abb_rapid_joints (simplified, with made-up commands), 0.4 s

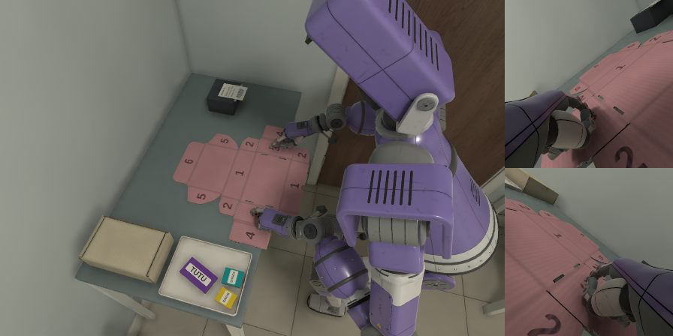R joints -9 29 6 127 31 -34 -6, 354 -239 724, 27 8 -96, 92 26 28, 0, tips 33 78 95, 30 107 122, 5 40 64, -10 38 59. L joints 5 31 -36 132 -30 -54 50, 332 93 724, 27 -5 -96, -95 13 -28, 0, tips 32 -78 94, 29 -106 122, 6 -40 64, -10 -37 58. Torso joints 391. Base. Camera 235 501 1670, 18 -53 -83, -95 -32 -1
T_ROB_R: MoveAbsJ [-9.1,28.7,6.1,127.1,31.0,-34.2,-6.0], v10, fine, tool0;
T_ROB_R: g_MoveTo 0.0;
T_ROB_R: Set_thumb [32.7,78.2,94.6];
T_ROB_R: Set_index [29.6,107.4,122.3];
T_ROB_R: Set_middle [5.3,40.3,63.9];
T_ROB_R: Set_ring [-9.8,37.5,58.7];
T_ROB_L: MoveAbsJ [4.7,30.7,-36.5,132.2,-30.1,-54.2,49.7], v10, fine, tool0;
T_ROB_L: g_MoveTo 0.0;
T_ROB_L: Set_thumb [32.4,-77.9,94.4];
T_ROB_L: Set_index [29.5,-105.9,122.2];
T_ROB_L: Set_middle [5.7,-40.2,64.3];
T_ROB_L: Set_ring [-9.6,-37.2,58.3];
Set_torso [390.7];
Set_base [0.0,0.0,0.0];

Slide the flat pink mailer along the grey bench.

T_ROB_R: MoveAbsJ [-11.5,28.0,8.1,135.6,28.8,-42.1,-3.0], v100, fine, tool0;
T_ROB_R: Set_thumb [32.5,77.8,95.2];
T_ROB_R: Set_index [27.9,99.4,123.8];
T_ROB_R: Set_middle [5.2,40.0,64.2];
T_ROB_R: Set_ring [-9.5,37.1,59.5];
T_ROB_L: MoveAbsJ [15.4,35.4,-30.6,138.5,1.4,-67.2,44.2], v150, fine, tool0;
T_ROB_L: Set_thumb [32.6,-77.6,93.9];
T_ROB_L: Set_index [27.2,-91.0,126.0];
T_ROB_L: Set_middle [5.7,-40.2,64.2];
T_ROB_L: Set_ring [-9.6,-37.3,58.2];
Set_base [0.1,-0.2,0.0];
